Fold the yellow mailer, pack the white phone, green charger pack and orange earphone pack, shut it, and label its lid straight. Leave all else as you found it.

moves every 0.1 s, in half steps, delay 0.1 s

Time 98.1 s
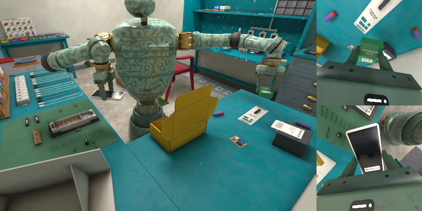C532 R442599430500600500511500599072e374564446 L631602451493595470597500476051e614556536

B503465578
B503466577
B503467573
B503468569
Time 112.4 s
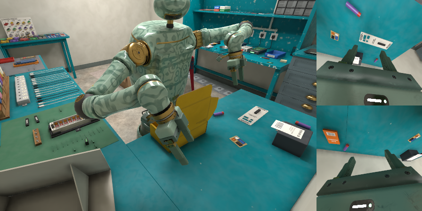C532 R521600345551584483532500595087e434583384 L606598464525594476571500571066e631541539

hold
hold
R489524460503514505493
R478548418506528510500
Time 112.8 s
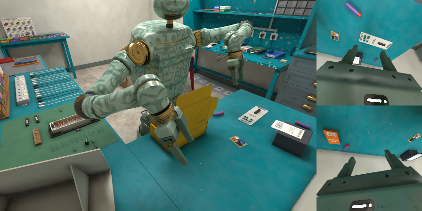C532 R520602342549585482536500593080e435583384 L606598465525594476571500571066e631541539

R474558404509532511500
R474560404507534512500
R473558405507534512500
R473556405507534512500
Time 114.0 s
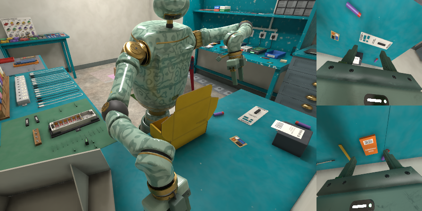C532 R511628302523594475573500568080e461586378 L606598464525594476571500571066e631541539

R516568488
R514556488
R512544489
R507530492
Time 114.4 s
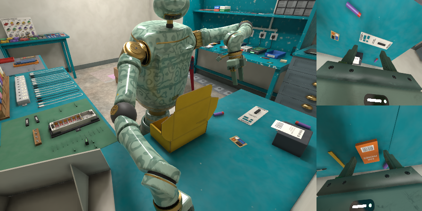C532 R514641300523594476573500569080e469588378 L606598464525594476571500571066e631541539

R502516496
hold
hold
hold
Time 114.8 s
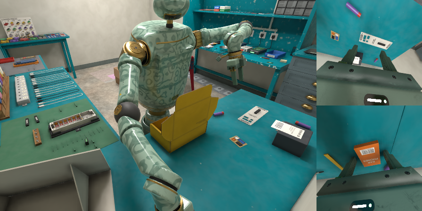C532 R515643299523594475573500569080e470588378 L606598465525594476571500571066e631541539

R500502500500500500474
hold
hold
R500500500502500499497
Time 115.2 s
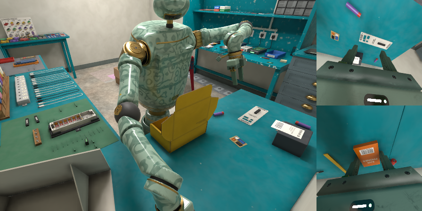C532 R515643299523594475573501569055e470588378 L606598465525594476571500571066e631541539

hold
hold
R499492503
R499474503
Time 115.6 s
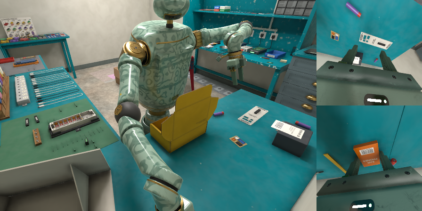C532 R515643299523594475573500569055e470588378 L606598464525594476571500571066e631541539

R496448514
R490426534499498498500
R485418557500494500500
R489422580500490500500
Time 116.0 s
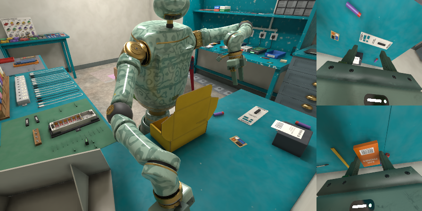C532 R513628306524594475572500570055e459589379 L606598464525594476571500571066e631541539

R493430596500486500500
R493436603503482501500
R493438608503482501500
R493438608503482501500
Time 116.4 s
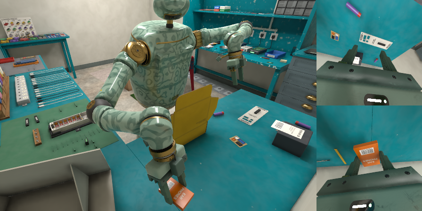C532 R511614328527594477563501577055e441585382 L606598464525594476571500571066e631541539

R494438610503480501500
R495438607503480501500
R495454584503486501500
R497478543
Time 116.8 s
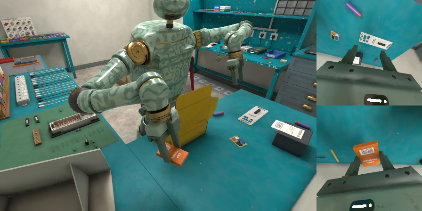C532 R510602350529594481553501585055e429574384 L606598465525594476571500571066e631541539

hold
hold
hold
hold
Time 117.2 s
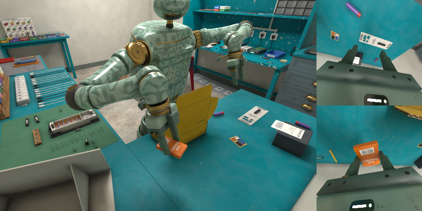C532 R510601351529594482552500585055e429573384 L606598464525594476571500571066e631541539

hold
R499498498
R497496499e503508501
Re503508501
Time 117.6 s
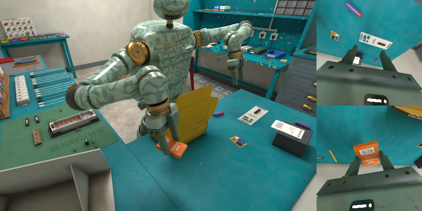C532 R509601351529594482552500585055e429574384 L606598464525594476571500571066e631541539

hold
hold
B497499499
B490496496
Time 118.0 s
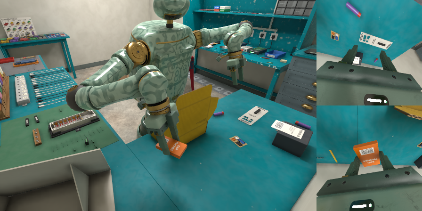C532 R509601351529594482553500585055e429574384 L605598464524594476571500571066e630541539

B480492492
B469488487
R495498503 B459484484
B453482482
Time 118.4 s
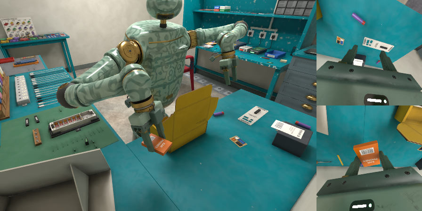C532 R491601356528594481556500583055e412574392 L591598466523594475573500568066e619541540

B449481480
B446480478
B447480479
B450481480
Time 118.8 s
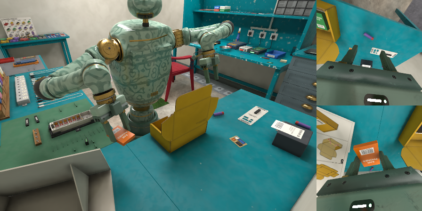C532 R458601368527594479561500579055e382574409 L565598471522594474577500563066e598541542

B455483482
B462485485
B471489488
B481493492
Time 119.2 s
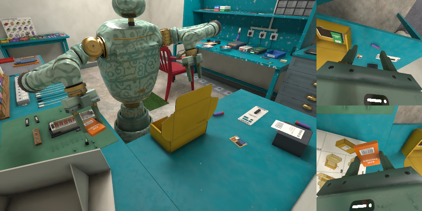C532 R435601377526594478565500576055e361574422 L547598475521594473580499560066e583541545

B492497497
hold
hold
hold
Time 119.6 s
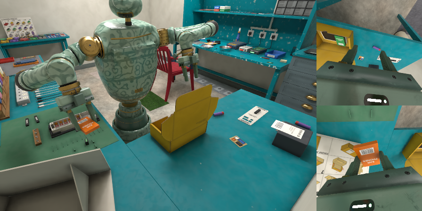C532 R433601378526594478565500576055e359574423 L545598476521594473581500559066e581541545

hold
hold
hold
R549508520500504500500 L529498458496516500478
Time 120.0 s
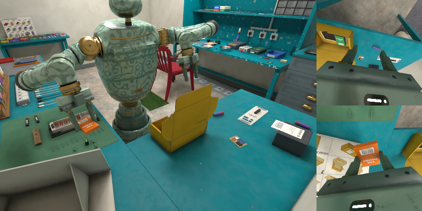C532 R433601378526594478565500576055e359574423 L545598476521594472581500559066e581541545

R595516540500508500500 L555496415489534502500
R616520544500510500500 L566496402488544503500
R614520545500510500500e600538461 L562494404485552502500
R609518545500508500500e604534468 L548492419482558501500
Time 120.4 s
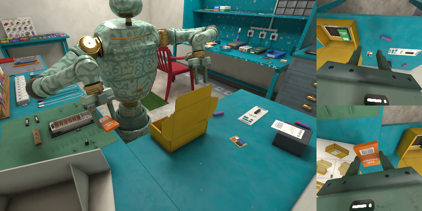C532 R455605388524594476570500571055e377583415 L558597456508592461595505531044e582550544

R613518548500508500500e608524475 L537494432480562502500
R615518547500510500500e609518481 L531494445479562503500
R612518546500510500500e610516490 L524494454479562503500
R609518545501508497500e610514499 L520494458480562502500
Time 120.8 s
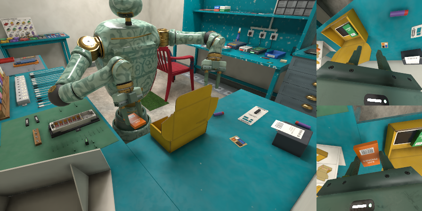C532 R481609398521594474575501566055e402587410 L565597443484585450598509483044e582558542

R611518544501508497500e611510508 L519494461480562502500
R611520544500510500500e611508516 L520496463480562502500
R607522545500510500500e605510525 L520496463479560500500
R585542534501506497500 L518496464479560500500
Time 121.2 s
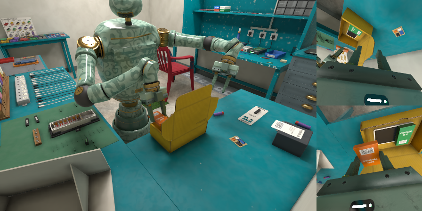C532 R505614408520594473579501561055e427588414 L570596435458577452579505439044e579563531

R559562519501504497500 L516496468482558501500
R528576505 L510496481489536502500
R508580498
R501572497
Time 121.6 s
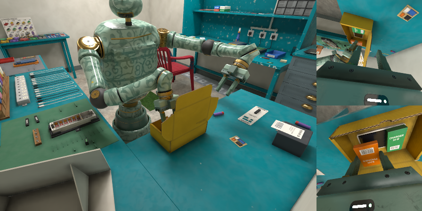C532 R514629410520594472580501559055e433597420 L572596430444573460559501419044e574564518

R499560498
R498544497
R496532498
R497516499
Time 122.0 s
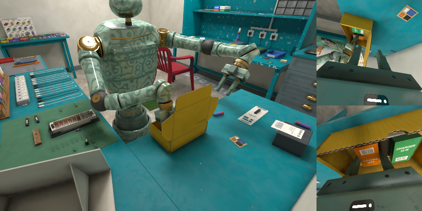C532 R514639410520594473580500560055e431601423 L572596430445573460559500419044e575564519

hold
hold
hold
R498504501500500500515
hold
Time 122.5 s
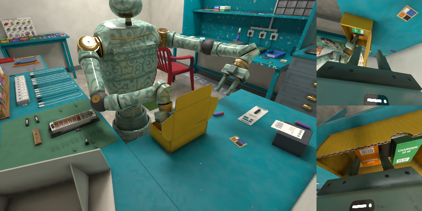C532 R514639410521594472580500560066e431601423 L572596431445573460559500419044e575564519

hold
hold
R498492501
R498474501
R500448500
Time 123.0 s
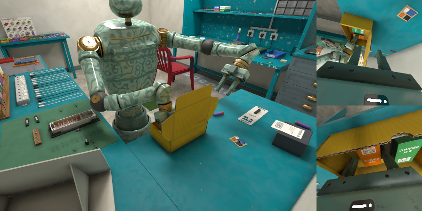C532 R514638410521594473580500560070e431601422 L572596430445573460559500419044e575564519

R500424500 L498498501
R496410498499494498500
R489406488500480496500
R481424479499466491500
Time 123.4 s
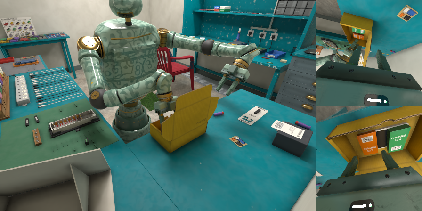C532 R514621409523594473578499563070e431593417 L572596430445573460559500419044e575564519

R471446470498452485500
R467462466497442483500e435516491
R466468464497438483500
R464470465499440482500
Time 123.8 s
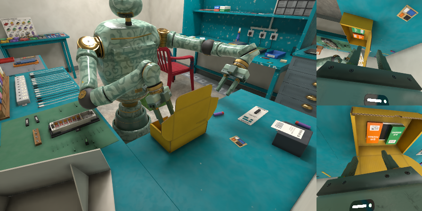C532 R507610402541590484548494587070e418594415 L572596430445573460559500419044e574564519

R462470466499440482500
R463470468496440481500
R463470468496440481500e474500499
R461470469496440481500
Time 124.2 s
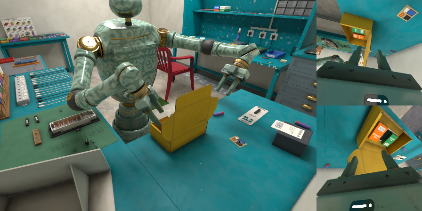C532 R499603395555583505503491600070e409594414 L572596430445573460559500419044e574564519

R461472469496440481500
R463470464496440481500
R466468457496440481500
R487474445496452486500
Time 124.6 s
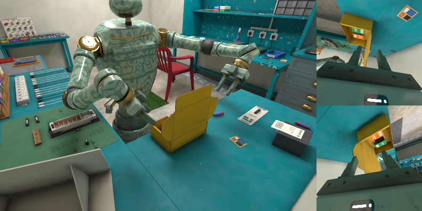C532 R491597387558576530458496590070e410587410 L572596430445573460559500419044e574564519

R521486432498474492500
R536496438498488497500
R521498469
R506498494
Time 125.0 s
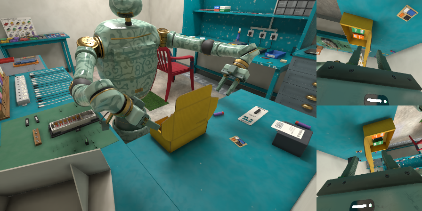C532 R494594374555572542440500580070e424575408 L572596430445573460559500419044e575564519

hold
hold
hold
hold
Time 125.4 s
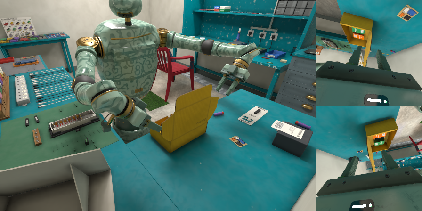C532 R495594374555573540441500581070e424575408 L572596430445573460559500419044e574564519

hold
Re486486492
R500498500e476478491
Re478476490
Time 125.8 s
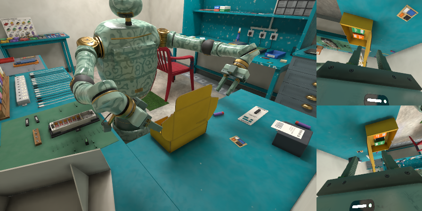C532 R495594374555573540441500581070e421573407 L572596430445573460559500419044e574564519

Re479476491
Re482476492
Re483474494
Re485474495
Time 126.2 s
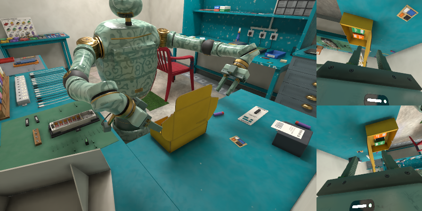C532 R495595374555573540441500580070e417567405 L572596430445573460559500419044e575564519

R500496500e489474497
Re492482498
R498498501
hold
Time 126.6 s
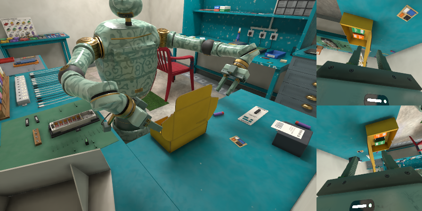C532 R495594374555573540441500580070e416563405 L572596430445573460559500419044e575564519

hold
hold
R512516509 L486516492
R524532518500502500500 L474532483499500498500
R529538522 L472538479
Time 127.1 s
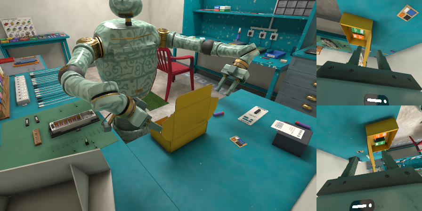C532 R496597375555573541441500580070e416566405 L570598429445573460559500419044e574566518

R529536522 L473536481
R529536522 L471536482
R526534522 L472534484500502500500
R515520514 L482520489
